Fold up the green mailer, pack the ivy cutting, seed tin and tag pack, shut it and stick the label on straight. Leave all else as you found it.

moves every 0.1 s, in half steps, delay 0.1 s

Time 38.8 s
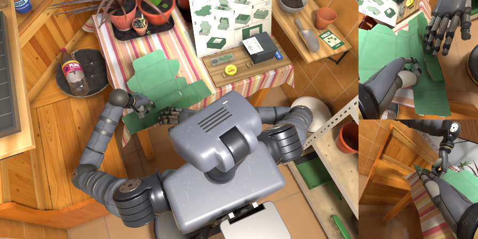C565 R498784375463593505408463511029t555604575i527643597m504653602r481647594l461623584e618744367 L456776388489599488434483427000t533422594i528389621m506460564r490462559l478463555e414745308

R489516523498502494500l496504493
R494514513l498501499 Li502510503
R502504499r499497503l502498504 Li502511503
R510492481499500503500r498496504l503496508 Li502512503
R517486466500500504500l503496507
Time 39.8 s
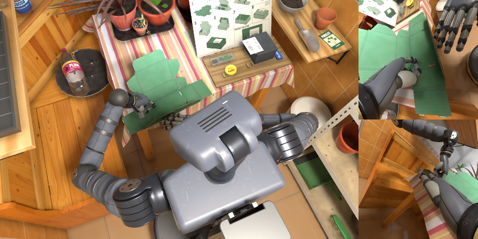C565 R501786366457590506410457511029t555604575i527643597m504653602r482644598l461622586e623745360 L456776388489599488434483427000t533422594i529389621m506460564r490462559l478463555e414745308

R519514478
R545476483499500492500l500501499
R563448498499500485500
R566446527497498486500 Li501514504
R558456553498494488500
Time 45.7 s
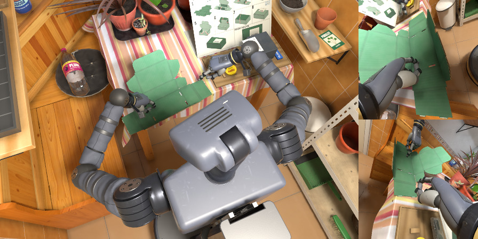C565 R536769433482598498402482496000t533578595i529610622m505541564r491537559l478537555e614739375 L457775388488599488434483427000t533422594i529393622m506460564r490462559l478463555e414745309

R469542531502500499500 L491496521
R484544515 L489500521i499504501
R496544506 L492502518i499501500
R506534493 L492502518i499498500
R513514484 L491502522i499496499
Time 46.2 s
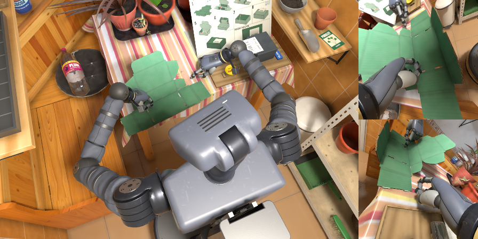C565 R529780441483598499402483495000t533578595i529610622m505541564r491537559l478537555e603742379 L455774392486598485434479428000t533422594i530405625m506460564r490462559l478463555e415743314

R514502486i501500500 L493502520i499494499
R512502491i501499500 L497502514i498493499
R509502495 L498502511i498493499
R507502495 L498502511i499493498
R507502497i500496501 L500502511i500493498
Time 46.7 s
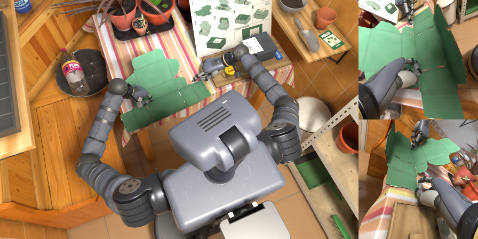C565 R532782438482598499402482496000t533578595i529612620m505541564r491537559l478537555e606743377 L453774397486598485434479428000t533422594i528398624m506460564r490462559l478463555e416742317

R507502497 L500502511i500494498
R505502496i500496501 L498500511i500494498
R505502496i500496501 L497500510i500495497
R503500501i500496502 L503500501i501495497
R499496509i500496502 L508498486i501500500
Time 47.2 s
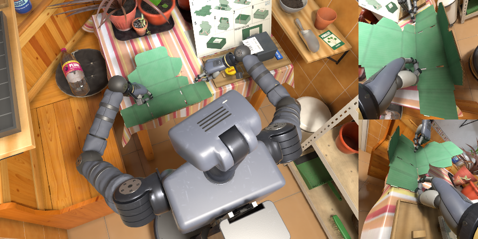C565 R534782437482598499402482496000t533578595i529611620m505541564r491537559l478537555e608743376 L453775400486598485434479428000t533422594i528389621m506460564r490462559l478463555e418741319

R497480510i499495502 L507496478500508500500i501502501
R496456508 L504498482500520500500
R496452506499496515500i500501500 L499508485500520500500i500502501
R492466501497492542500i500503499 L495520487500510500500
R492484501495492544500 L494522489
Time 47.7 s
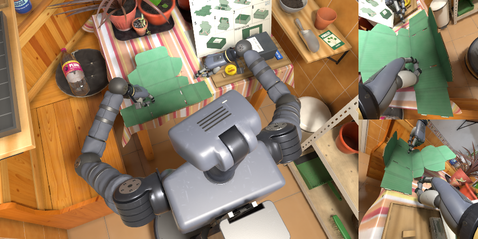C565 R533775439478598499403478494000t533578595i528607622m505541564r491537559l478537555e607741378 L454775396484598486427479435000t533422594i529389621m506460564r490462559l478463555e416741317

R494496502498496524500i500502499 L496522491
R496500501499498509500 Li502504501
Li502505502
Li502506502
Li502506502
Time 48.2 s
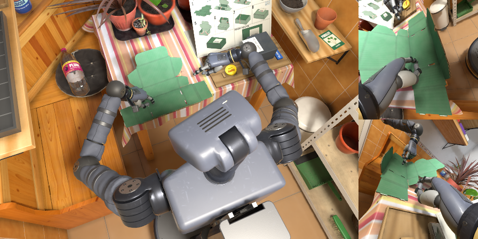C565 R531772439458591496410457491000t533578595i529610621m505541564r491537559l478537555e605744376 L453776395486598489426483435000t533422594i528386620m506460564r490462559l478463555e415742315

Li502507503
R489506511500494506500 Li503507503
R474514522497486516500 Li503508503
R463526531496486518500 Li503509503
R460540536498492511500 Li503510503
R458540520500498506500
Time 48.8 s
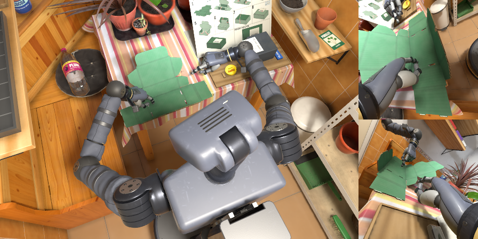C565 R526775443450586491415449485000t533578595i529610621m505541564r491537559l478537555e596744381 L454776395487599489426483435000t533422594i528387620m506460564r490462559l478463555e415742315

R455532493 Li502510503
R473518467500506496500 Li502510504
R504504449500514489500 Li502511504
R522490438501518487500
R515480439503520484500e587514446 Li501511503
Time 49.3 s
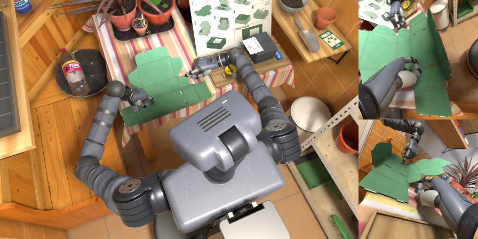C565 R519782439451587493414450489000t533578595i528610621m505541564r491537559l478537555e594748377 L454776395487599489426483435000t533422594i529389621m506460564r490462559l478463555e415742315

R500478442502522482500e574500459
R486482445500522483500i502500500 L496520495
R475484452498522484500i502500500
R467486459498520484500
R462492467497518482500 Li499508503
